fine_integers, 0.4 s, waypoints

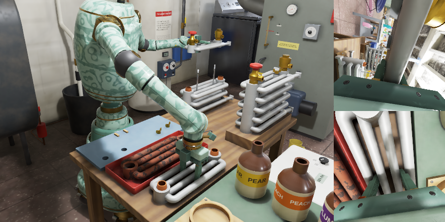R 452 -587 22, -1 0 -100, 76 -64 -1, 55. L 541 417 285, 77 -64 4, -2 3 100, 23. Base. Camera 431 -1380 631, -7 91 -42, 100 9 2
45202,-58664,2231,-28459,-13237,161,5470,54068,41677,28494,14229,6734,6838,2275,0,0,0

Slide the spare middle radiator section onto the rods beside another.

45225,-58881,4400,-28454,-13263,134,4459,53975,41509,29405,14134,6650,6911,0,2,-6,2
